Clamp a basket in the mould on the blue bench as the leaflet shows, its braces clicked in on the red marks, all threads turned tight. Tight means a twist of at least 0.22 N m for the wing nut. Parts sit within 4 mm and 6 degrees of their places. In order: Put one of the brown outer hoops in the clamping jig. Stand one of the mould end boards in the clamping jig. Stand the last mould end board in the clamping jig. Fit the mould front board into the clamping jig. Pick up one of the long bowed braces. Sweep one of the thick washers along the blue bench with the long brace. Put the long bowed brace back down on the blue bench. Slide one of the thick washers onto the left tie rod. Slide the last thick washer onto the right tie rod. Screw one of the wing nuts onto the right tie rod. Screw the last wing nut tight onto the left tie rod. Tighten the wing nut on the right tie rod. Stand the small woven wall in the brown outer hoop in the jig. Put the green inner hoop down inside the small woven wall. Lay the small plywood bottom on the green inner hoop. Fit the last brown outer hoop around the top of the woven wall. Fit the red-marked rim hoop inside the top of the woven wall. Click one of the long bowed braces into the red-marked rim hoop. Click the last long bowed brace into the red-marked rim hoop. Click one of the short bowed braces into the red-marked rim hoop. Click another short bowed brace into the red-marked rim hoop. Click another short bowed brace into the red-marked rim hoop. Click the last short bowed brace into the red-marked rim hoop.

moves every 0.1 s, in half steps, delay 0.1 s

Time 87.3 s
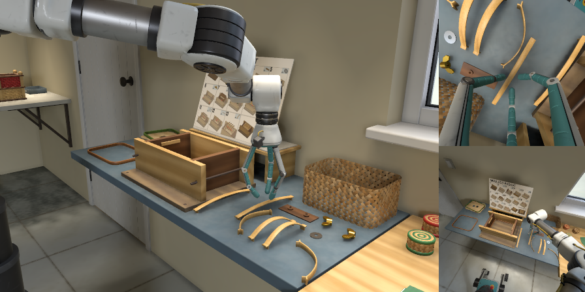C516 R532608501501600498437502578032t500477700i519511700m480511699e497502422

R496536498
R496536498
hold
hold
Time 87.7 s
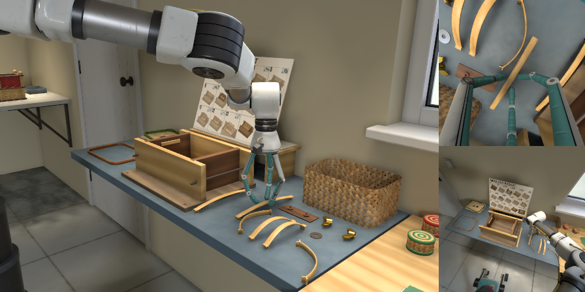C516 R532613500502600498437503578032t500477700i519511700m480511699e496504424

hold
hold
R497498500t500503500i497498500m502499500
Rt500505500i495497500m504498500
Rt500505500
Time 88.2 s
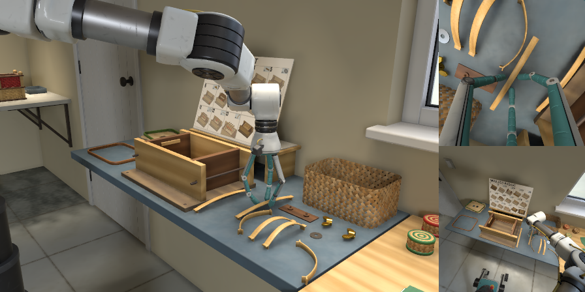C516 R532613500502600498437503578029t500479700i518510700m481511699e496504424

Rt500505500i495497500m504498500
Rt500505500i495497500m504498500
Rt500505500i495497500
Rt500500499i500500499m504497500
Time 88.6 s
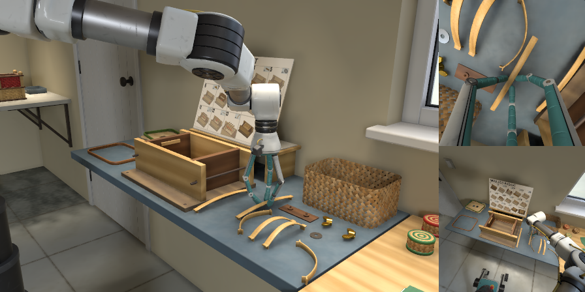C516 R532614500502600498437503578019t500484700i513508700m486509699e496504424

Rm504497500
Rt500500499m504497500
Ri499498500m500499500
Rt500505499i494496499m504497498
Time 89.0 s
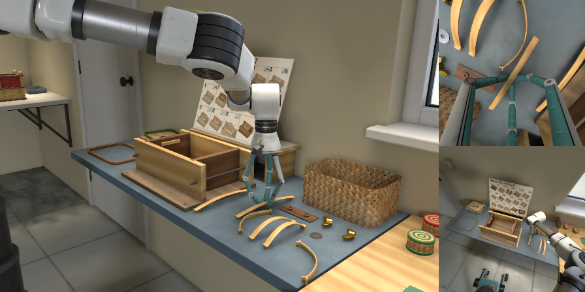C516 R532614500502600498437503578018t500483699i513508699m489507700e496504424

hold
Ri496497498m504496498
Ri499497499m502496499
Ri498497499m503497499
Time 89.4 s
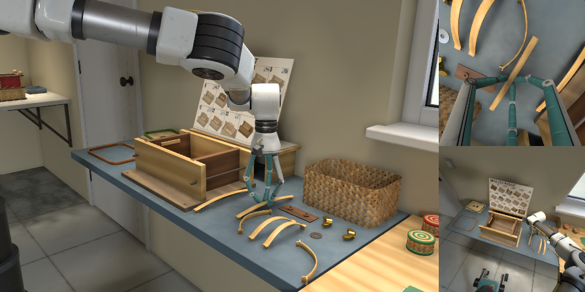C516 R532614500502600498437503578013t500483699i509507699m491507699e496504424

hold
hold
R497484500
R495468497500504500500
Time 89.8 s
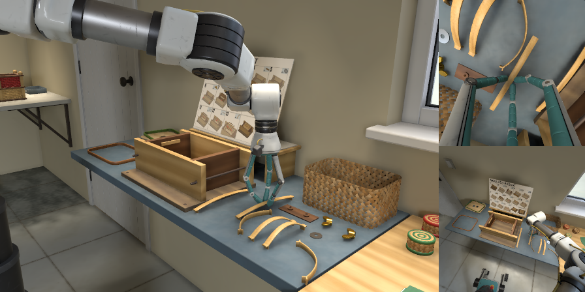C516 R532614500502600498437503578013t500483699i509507699m492507699e496504424

R483442481501516499500
R467422460501532499500
R454412442500548497500
R450410432499560499500
